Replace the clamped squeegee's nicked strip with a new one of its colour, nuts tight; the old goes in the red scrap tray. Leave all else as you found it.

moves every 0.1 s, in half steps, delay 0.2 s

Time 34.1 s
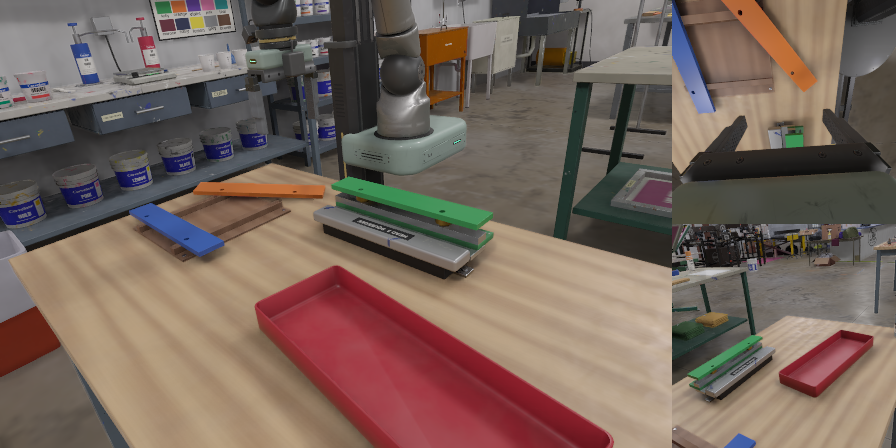C526 R480542447500600500570500571110e526449517

hold
B504500500
B513500500
B526500500
B539500500
B549500500
B557500500
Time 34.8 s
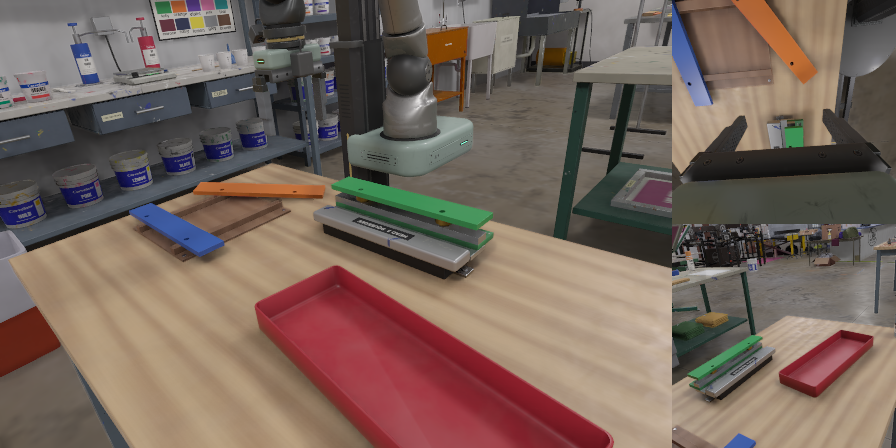C526 R485542442500600500570500571110e530449513

B561500500
B562500500
B560500499
B555500499
B547500500
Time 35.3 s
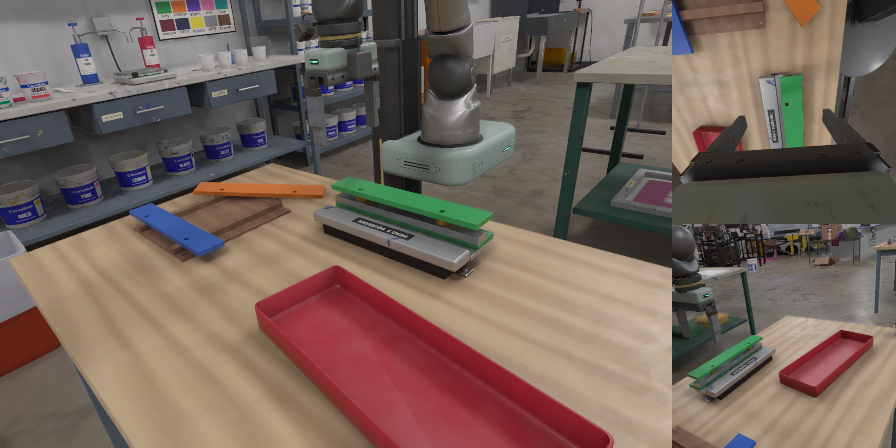C526 R508542419500600500570500571110e552449492

B538500500
B526500500
B513500500
hold
hold
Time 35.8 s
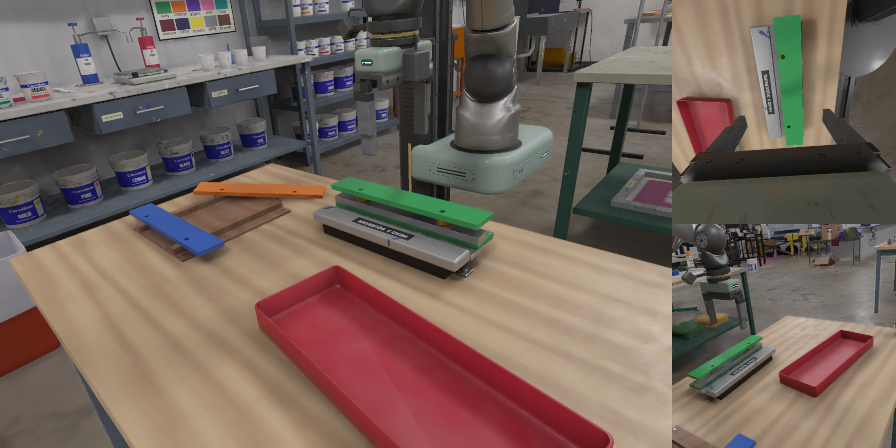C526 R523542404500600500570500571110e569449475

hold
hold
hold
R505524509500500500460
R509550518500500500460
R511558520500500500460
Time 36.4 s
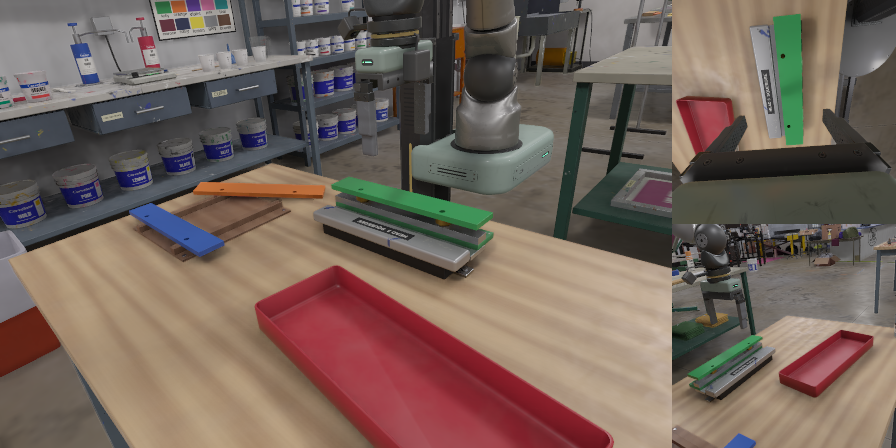C526 R523542404500600500570500571110e570449474

R509548516
R506528509
hold
hold
R500500500
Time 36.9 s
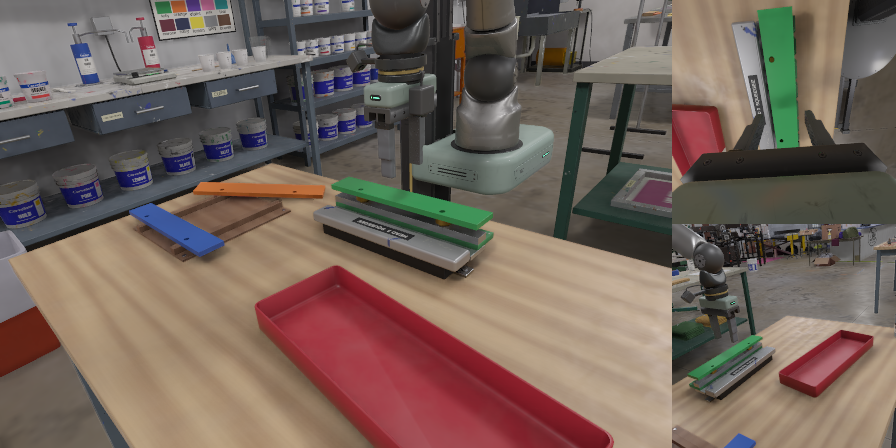C526 R525554408500600500570500571059e569450473

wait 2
R500524500
R500548500
R500556500
R500550500
R500532500
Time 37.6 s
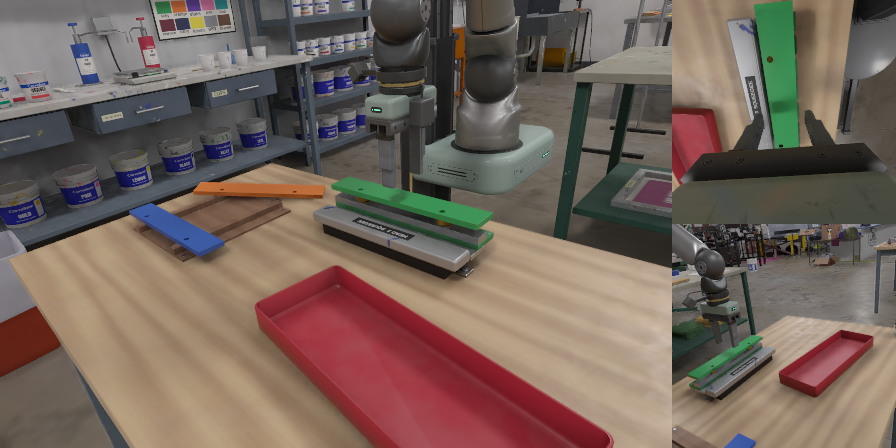C526 R525559408500600500570500571059e568451471

R500514500
hold
hold
R500500500500500500460
R500500500500500500460
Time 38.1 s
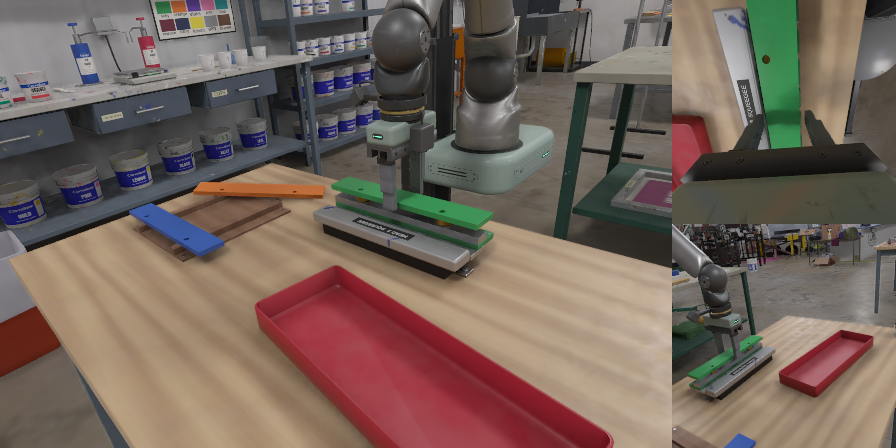C526 R525567408500600500570500571059e566453468

R500500500500500500460
R500500500500500500490
R500500500500500500490
R500500500500500500490
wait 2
R487484494
R472472485
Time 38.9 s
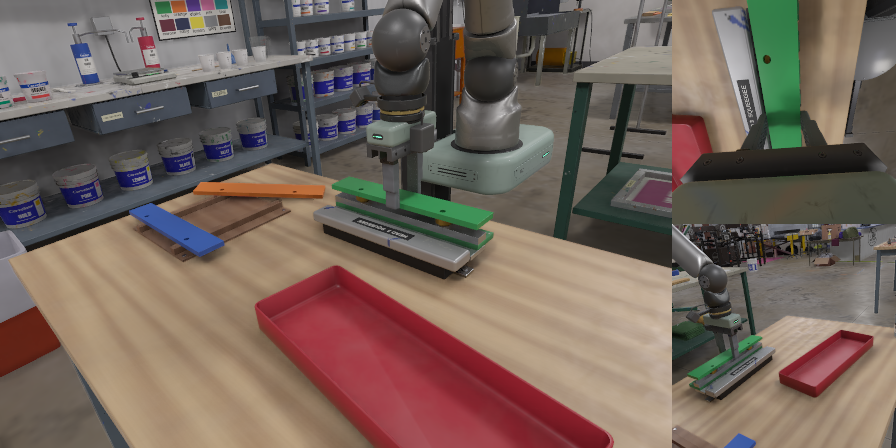C526 R525567408500600500570500571046e566453468

R450478471
R430492457
R419498453
R421502455
R426516458
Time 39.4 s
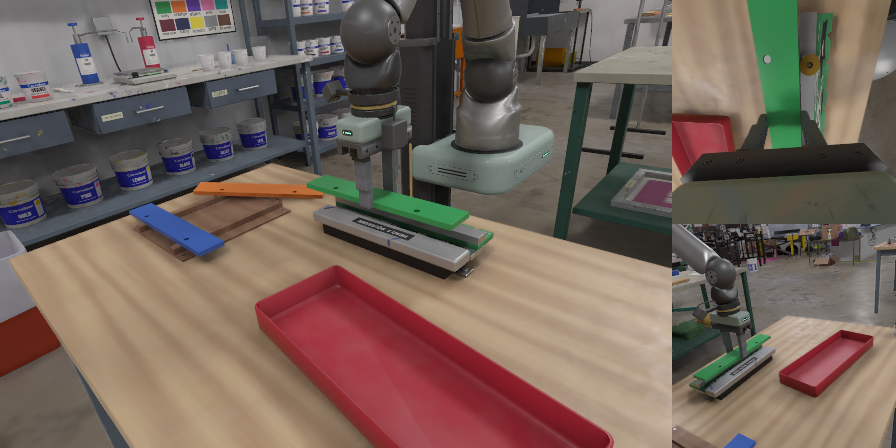C526 R513563401500600500570500571046e561457464

R438532463
R459552477
R482566489
R494566497
R500556500
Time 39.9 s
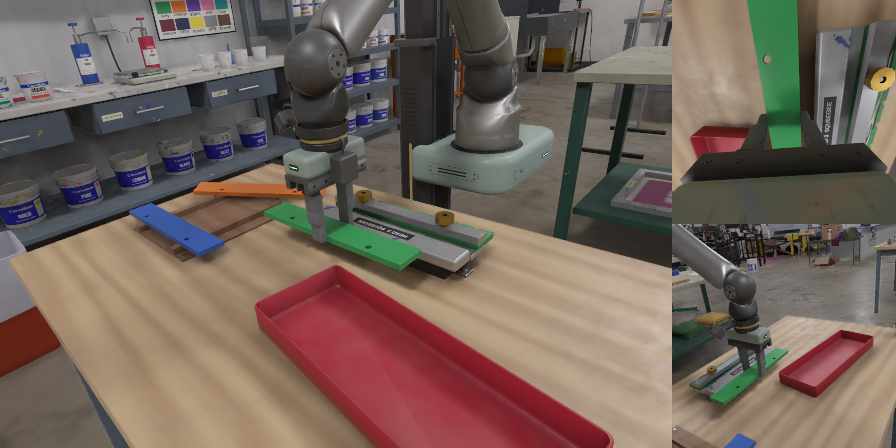C526 R497572392500600500570500571046e549469453

R502534500
R502514500
R500502500
R500502500500500500513
hold
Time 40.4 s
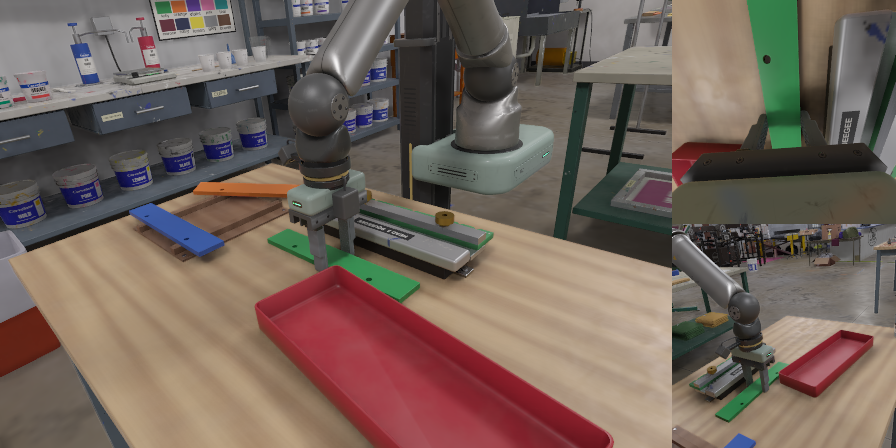C526 R497582391500600500570500571046e546474449

hold
hold
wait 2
R500478500
R500454500
R500442500
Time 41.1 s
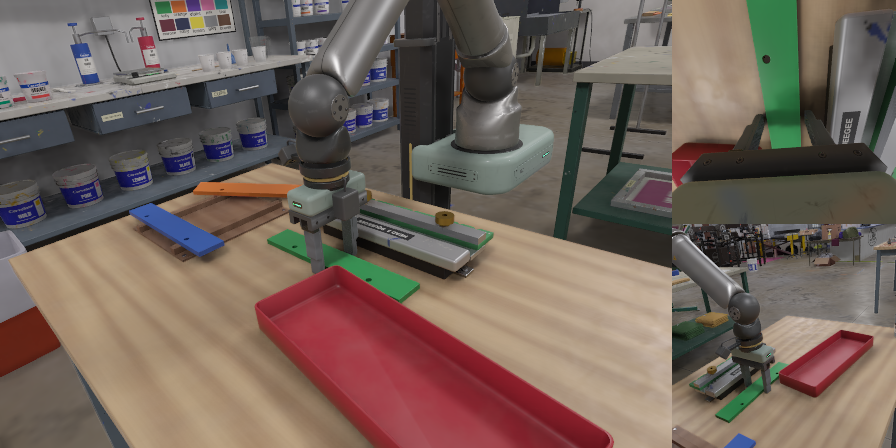C526 R497582391500600500570500571059e546474449

R500444500500504500500
R500454500500526500500
R500468500500554500500
R500472500500582500500
R501468504500600498500
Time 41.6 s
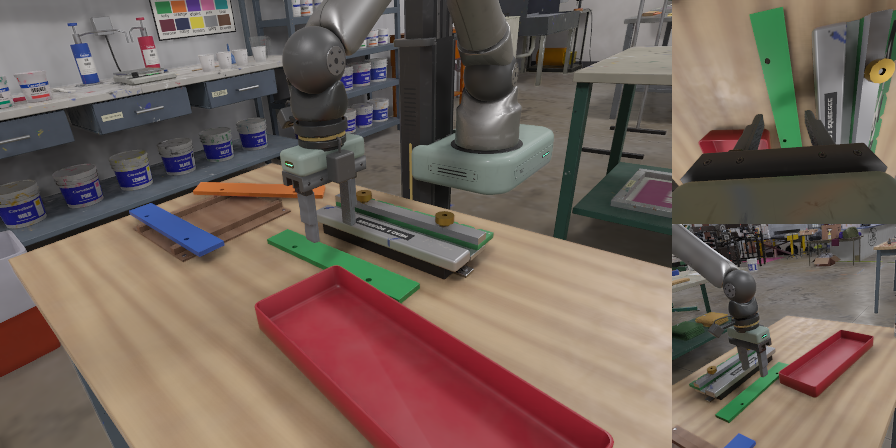C526 R497568391500600500580500561059e550469452

R506472513500606500500
R510480524500608500500
R515488531500608500500
R514498533500606498500
R516500533500606500500
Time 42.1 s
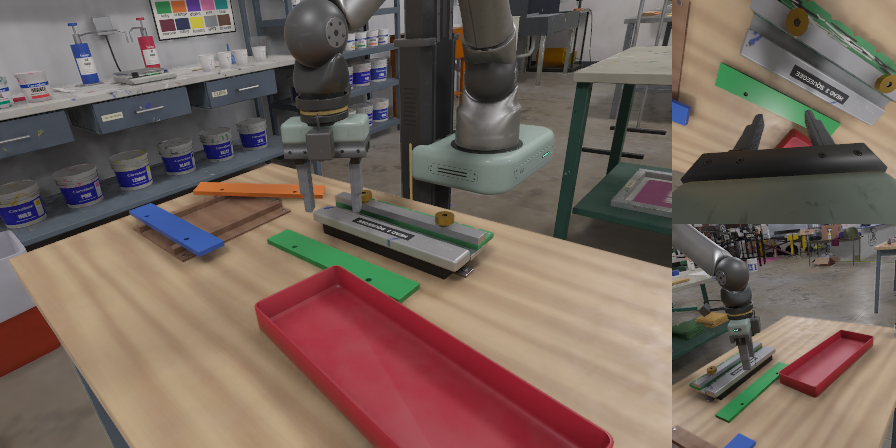C526 R498561395500600500595500469059e558466451

R516502535502608500483
R516500535500608500500
R514500535500608500500
R516500535500608498500
R516500533500608498500
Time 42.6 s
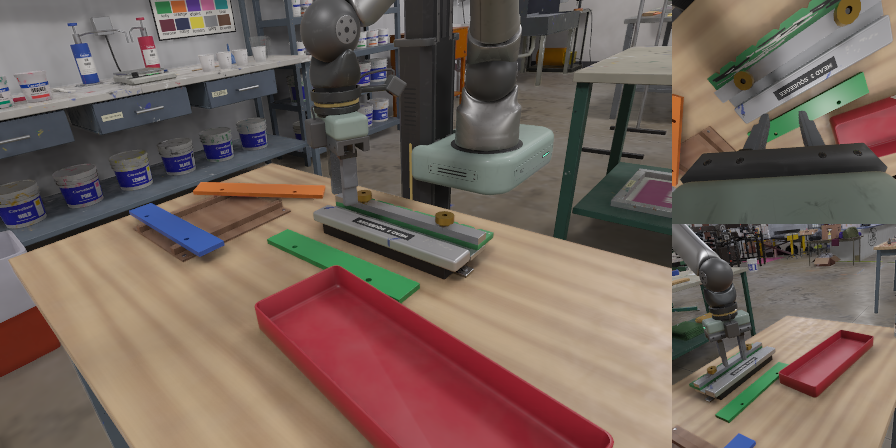C526 R503561405500600500523500403042e567462452

R514500533500608500500
R514500533502606500500
R514500533502606500500
R515502531500608500500
R514502527500608500500
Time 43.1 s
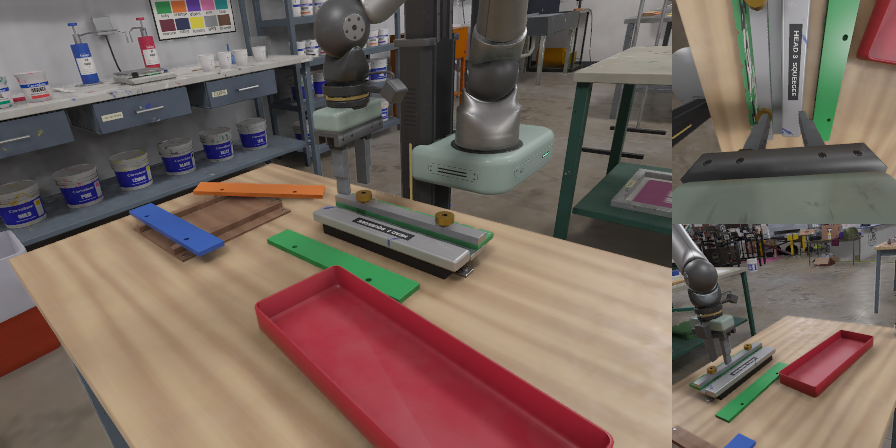C526 R507561414500600500429500430042e576460452

R510500522500604500500
R507500516500590500500
R506500513500570500500
R503500507500538500500
hold
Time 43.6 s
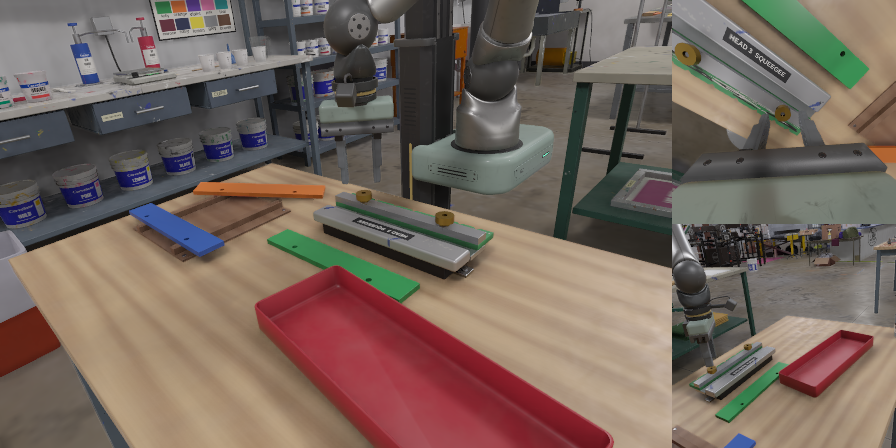C526 R510561420500600500401500515042e585461449

hold
hold
R500516500
R502530502
R502532502
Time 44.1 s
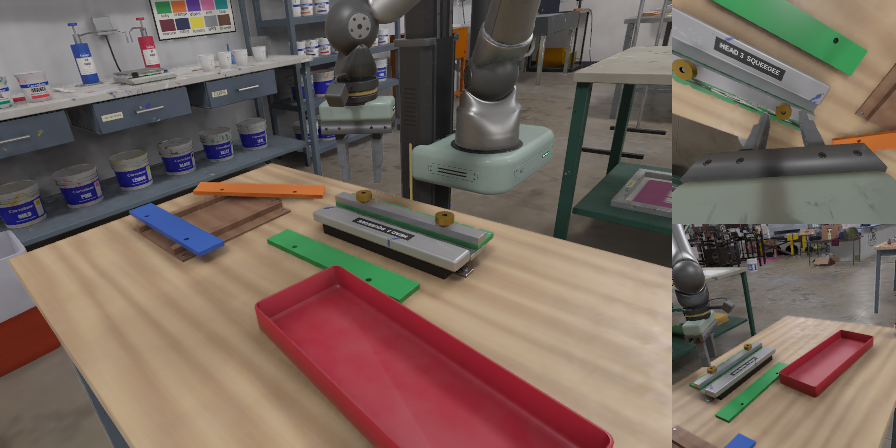C526 R510562421500600500403500525042e586462448

R502528500
R500520500
R500510500
hold
hold
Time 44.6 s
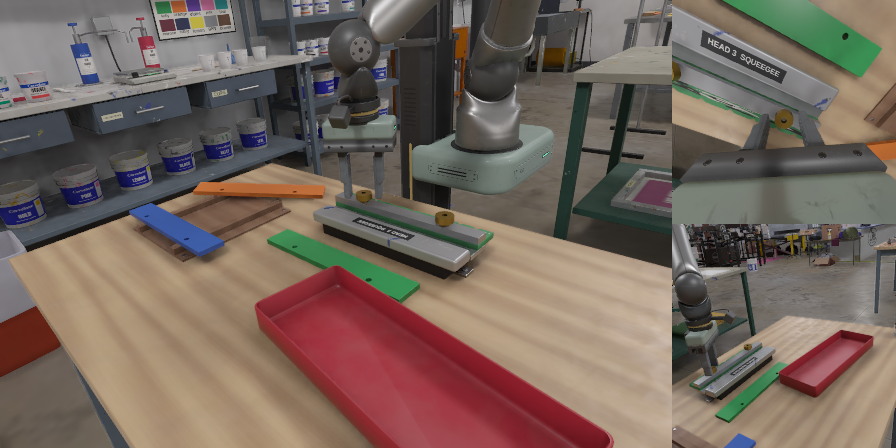C526 R510569421500600500403500525042e585464445

R500500500500500500460
hold
hold
hold
hold
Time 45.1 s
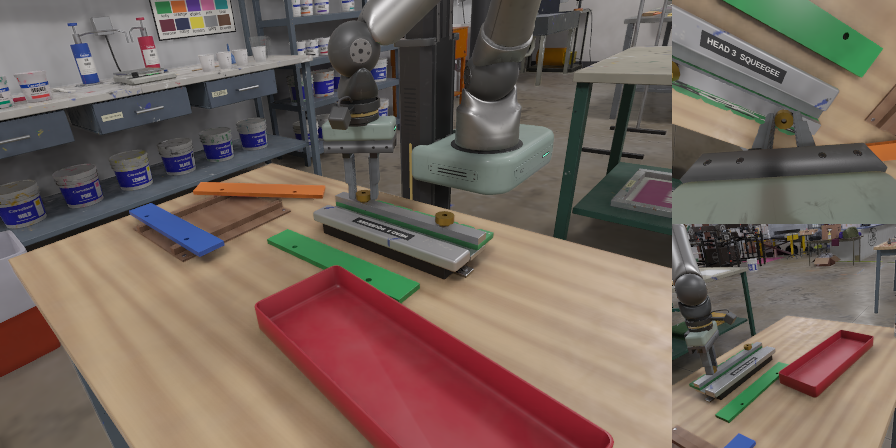C526 R510569421500600500403500525026e584464445

hold
R500500500500474500500
R500500500500444500500
R500500500500420500500
R500500500500402500500
R500500500500396500500
R500500500500396500500
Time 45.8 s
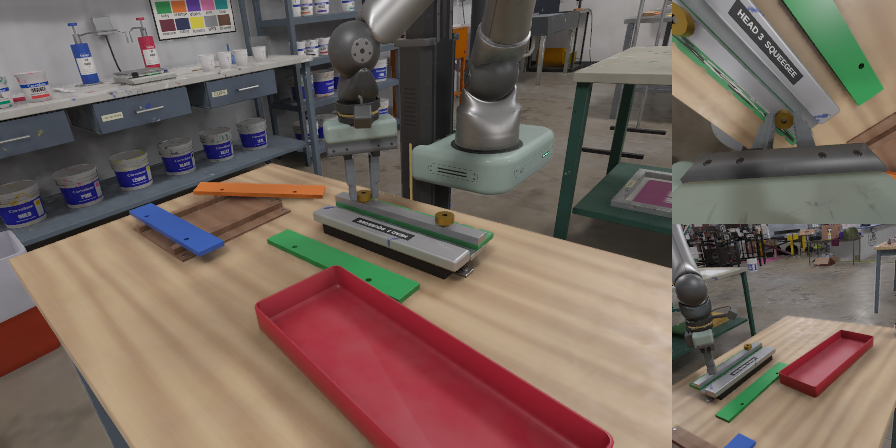C526 R510569421500600500402500479026e582462448

R500500500500394500500
R500500500500394500500
R500500500500394500500
R500500500500394500500
R500500500500394500500
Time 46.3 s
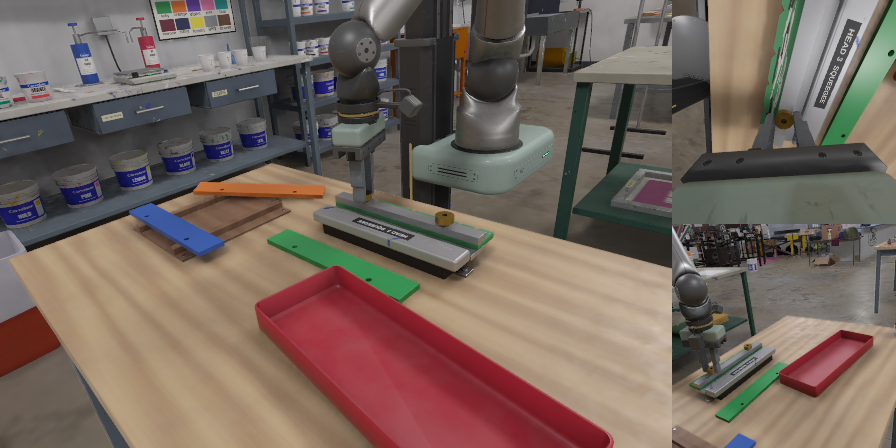C526 R510569421500600500466500406026e575457456

R500500500500396500500
R500500500500396500500
R500500500500394500500
R500500500500394500500
R500500500500394500500
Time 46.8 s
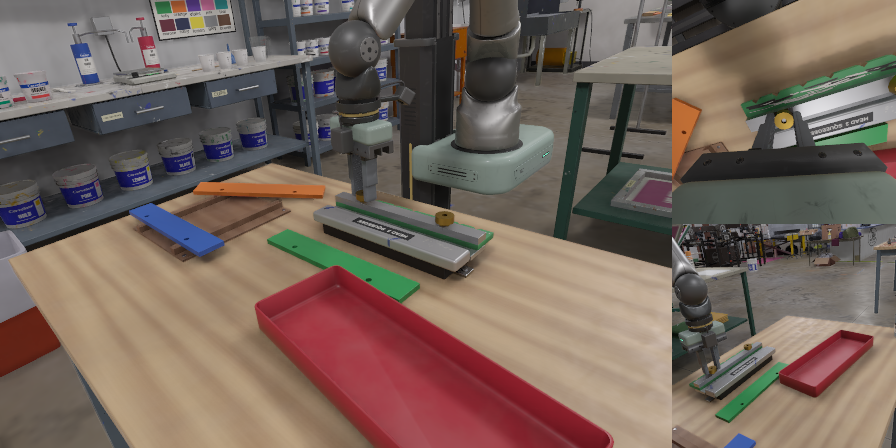C526 R510569421500600500561500421026e569455462

R500500500500394500500
R500500500500394500500
R500500500500394500500
R500500500500394500500
R500500500500394500500
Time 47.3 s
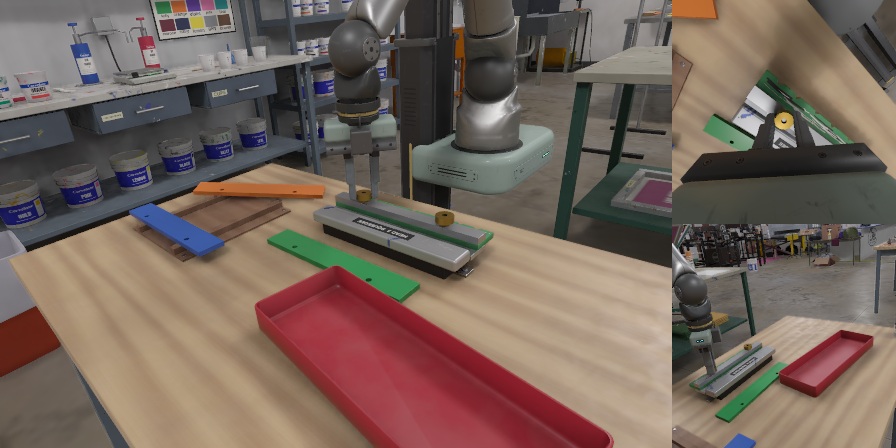C526 R510569421500600500600500510026e564454467

R500500500500396500500
R500500500500396500500
R500500500500394500500
R500500500500394500500
R500500500500394500500
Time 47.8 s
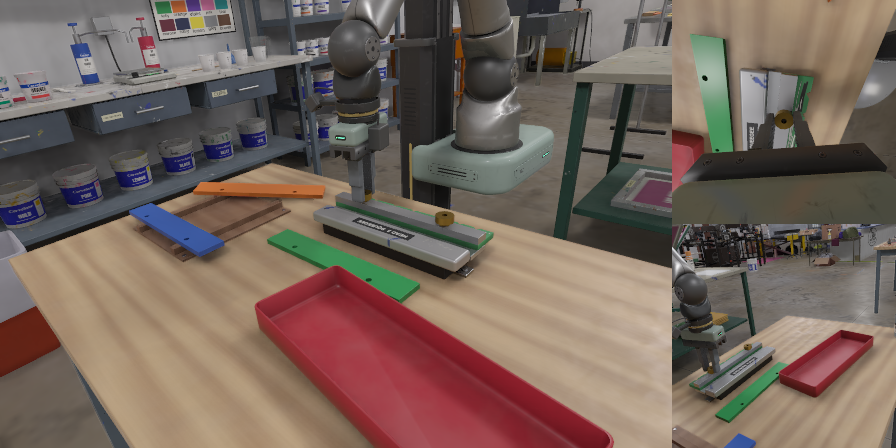C526 R510569421500600500545500589026e559453472

R500500500500394500500
R500500500500402500500
R500500500500440500500
R500500500500478500500
hold
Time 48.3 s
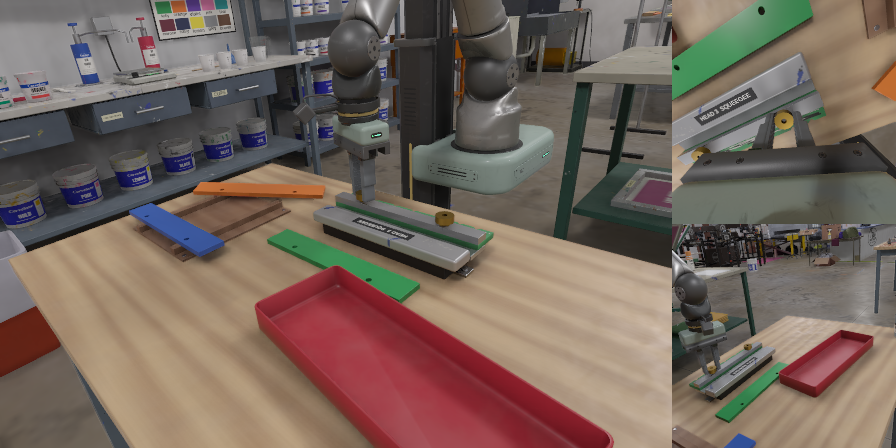C526 R510569421500600500454500589026e555453476

hold
R500500500500550500513
R500500500500600500500
R500500500500618500500
R500500500500618500500
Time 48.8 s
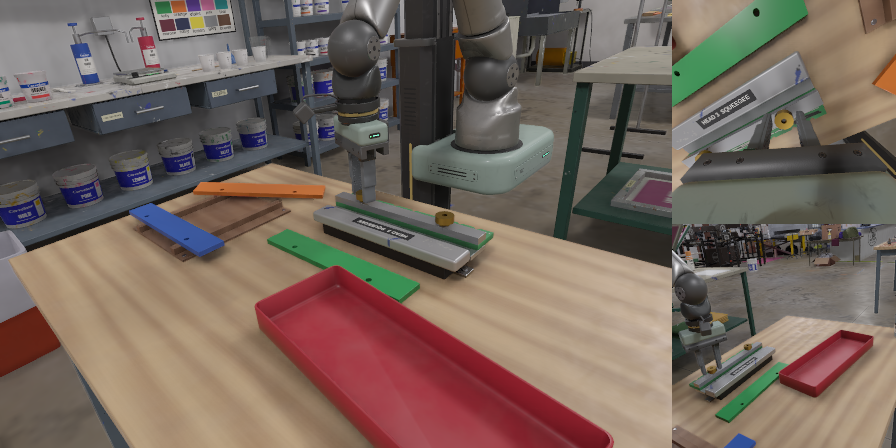C526 R510569421500600500475500597039e555453475

R500502500500618500500e513500486
R500502500500618500500
R500500500500618500500
R502500500500618500500
R500500500500618500500
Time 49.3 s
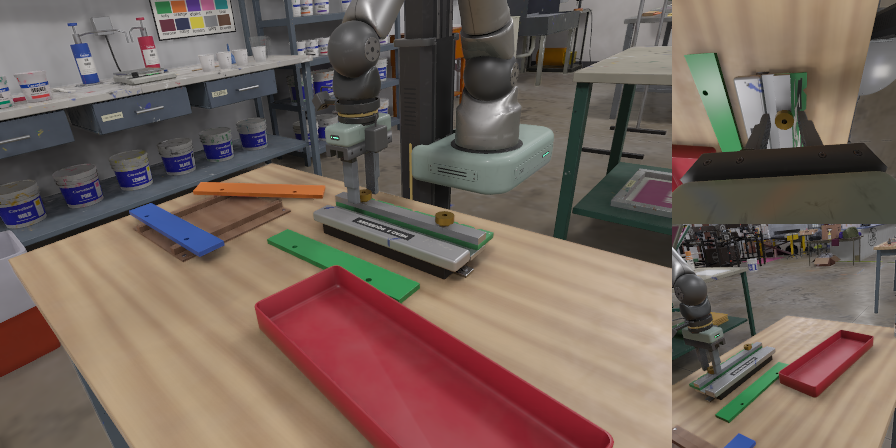C526 R510569421500600500576500565039e560453471

R500500500500616500500
R500500500500616498500
R500500500500618498500
R500502500500618500500
R500500500500618500500
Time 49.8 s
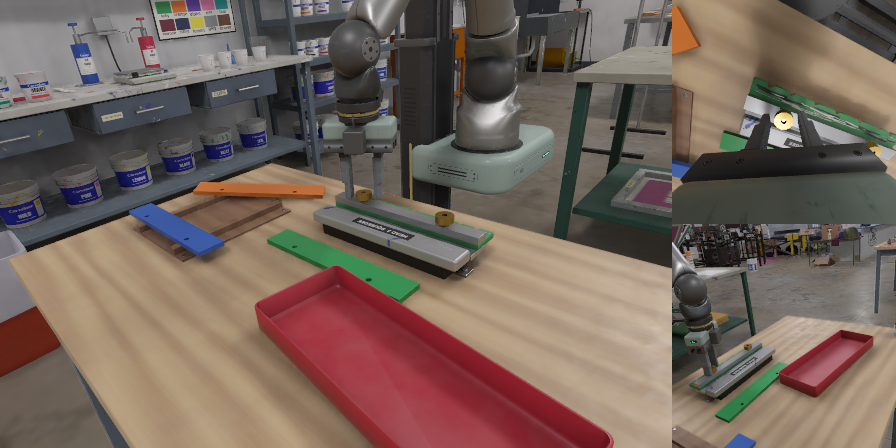C526 R510569421500600500592500460039e565454466

R500500500500618500500
R500500500500616500500
R500502500500616500500
R500500500500618500500
R500500500500618500500
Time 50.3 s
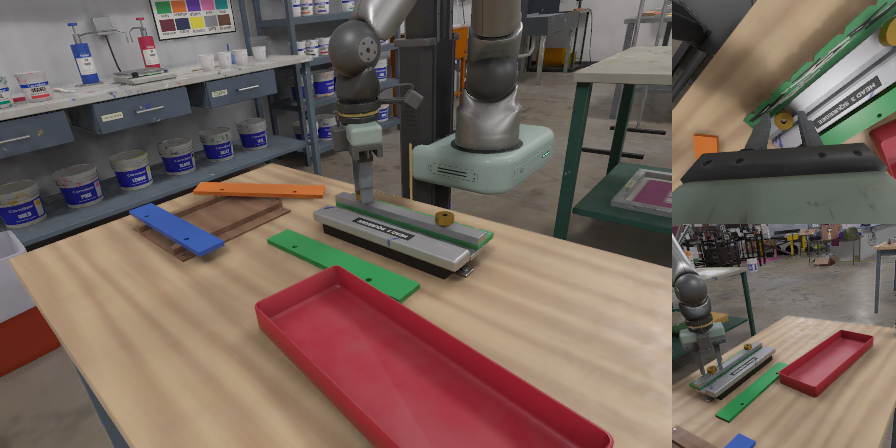C526 R510569421500600500504500400039e571456460

R500500500500618500500
R500500500500618500500
R500500500500616500500
R500502500500616500500
R500500500500602500461
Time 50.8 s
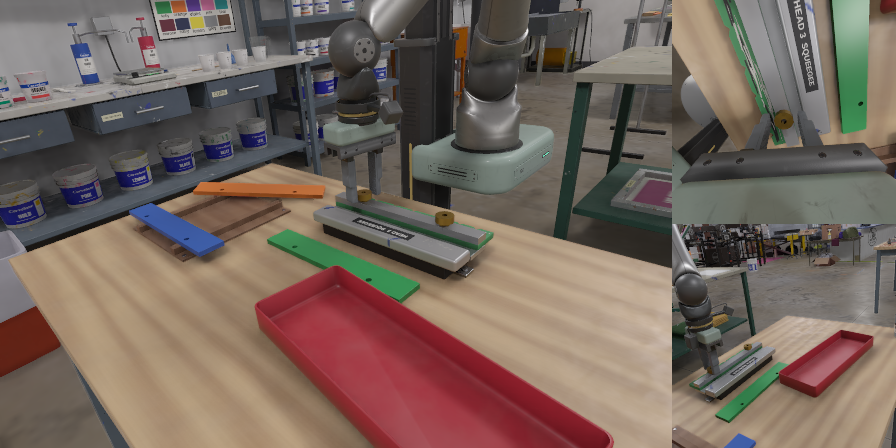C526 R510569421500600500412500453039e579459452

R500500500500518500500
R500500500500430500500
R500500500500390500500
R500500500500382500500
R500500500500382500500
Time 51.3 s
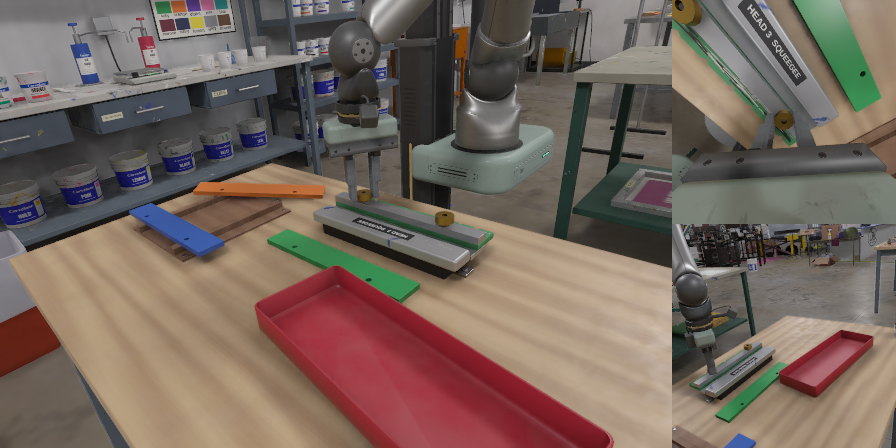C526 R510569421500600500405500468027e581461449

R500500500500382500500
R500500500500382500500
R500500500500382500500
R500500500500382500500
R500500500500382500500
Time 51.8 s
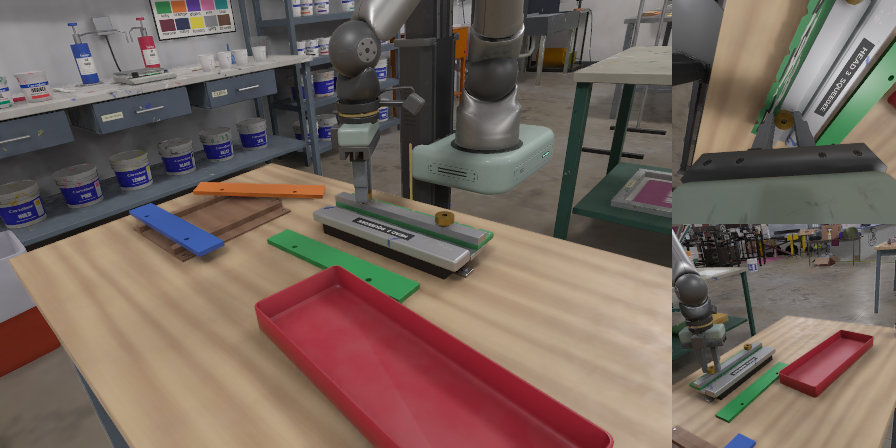C526 R510569421500600500488500401027e574457457

R500500500500384500500
R500500500500384500500
R500500500500382500500
R500500500500382500500
R500500500500382500500
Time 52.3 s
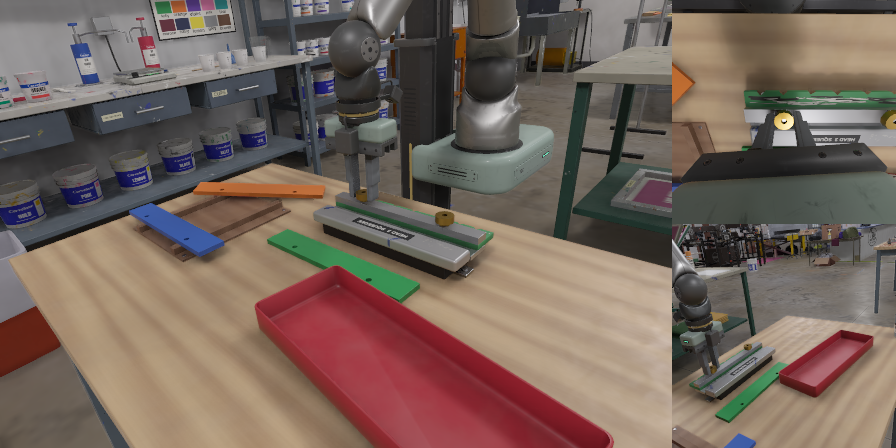C526 R510569421500600500584500446027e567454464

R500500500500382500500
R500500500500384500500
R500500500500384500500
R500500500500382500500
R500500500500382500500
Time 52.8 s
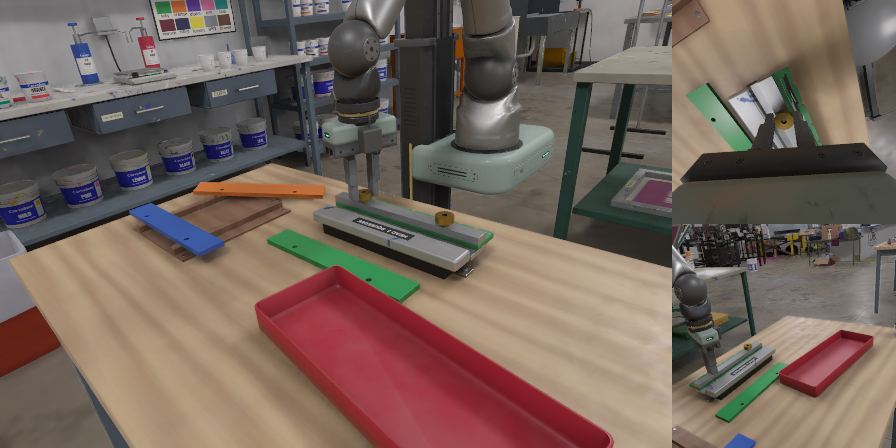C526 R510569421500600500586500552027e562453469

R500500500500382500500
R500500500500382500500
R500500500500382500500
R500500500500390500500
R500500500500432500500
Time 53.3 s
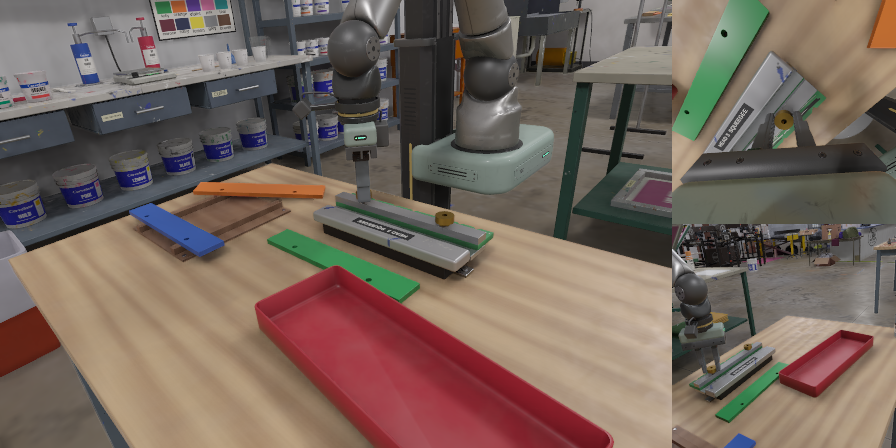C526 R510569421500600500491500600027e557453474

R500500500500476500500
hold
hold
R500500500500550500512
R500500500500600500500
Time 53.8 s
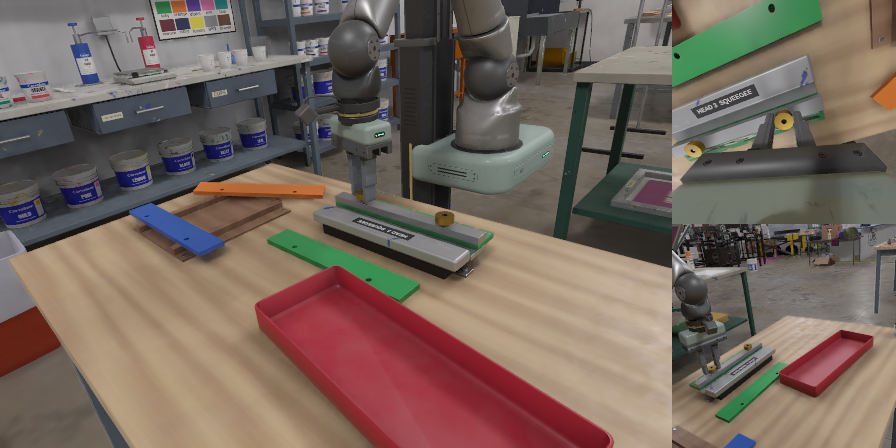C526 R510569421500600500451500587027e554454476

R500500500500618500500
R500500500500618500500e514500488
R500500500500618500500
R500500500500618500500
R500500500502618500500
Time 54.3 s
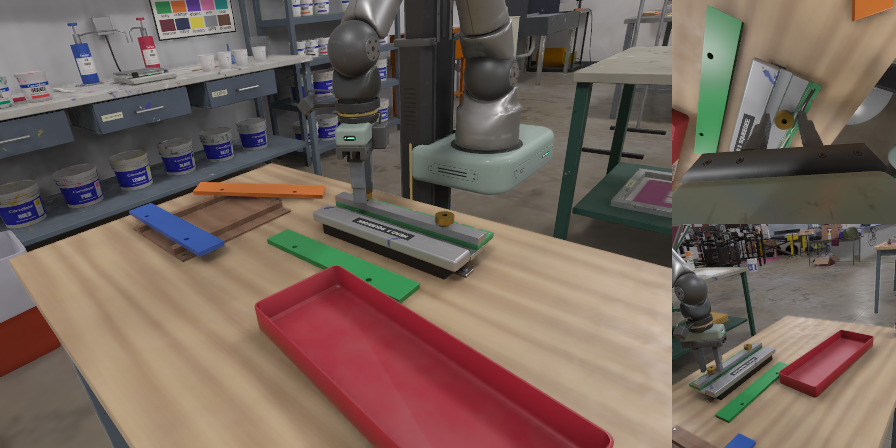C526 R510569421500600500540500591039e558453473

R500500500502618500500
R500500500500616500500
R500500500500616500500
R500500500500618500500
R500500500500618500500
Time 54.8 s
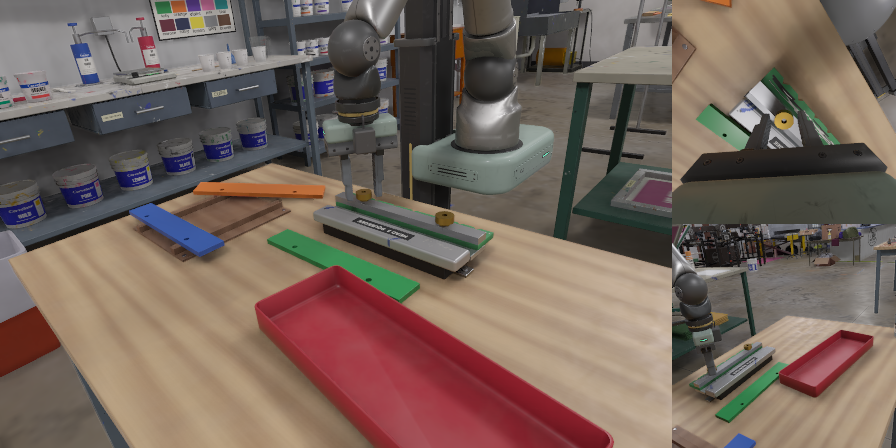C526 R510569421500600500600500504039e563454468

R500500500500618500500
R500500500500618500500
R502500500500618500500
R500500500500618500500
R500502500500618500500
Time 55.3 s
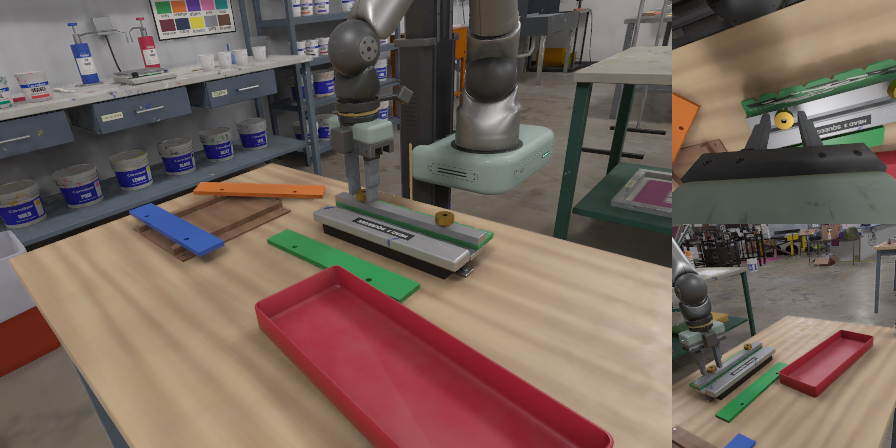C526 R510569421500600500547500411039e569455462

R500500500500618500500
R500500500500616500500
R500500500500616500500
R500500500500618500500
R500500500500618500500
